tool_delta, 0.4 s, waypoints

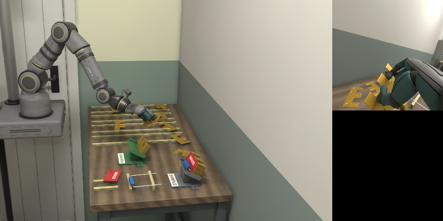R -37 623 1511, 68 72 13, 55 -38 -74, 10, tips 15 23 91, 15 54 91, 5 37 53. Base. Camera 1626, 1 36 93, 100 -3 0

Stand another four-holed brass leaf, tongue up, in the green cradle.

R466505497493519547490t500506497i501495498m500500501 B500500500
